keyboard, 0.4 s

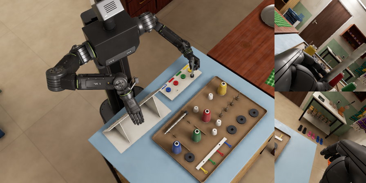R -144 1336 712, 0 100 0, 50 0 -87, 81, tips 13 -10 103, 18 89 104, 3 90 105, -11 90 102, -24 88 86. L 186 1646 1190, -29 0 -96, -96 0 29, 8, tips 12 -29 105, 20 -50 105, 4 -50 105, -9 -36 47, -18 -35 43. Base. Camera 1763, -9 84 53, 99 11 0

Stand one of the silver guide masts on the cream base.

L> d1 f5 s1 x8
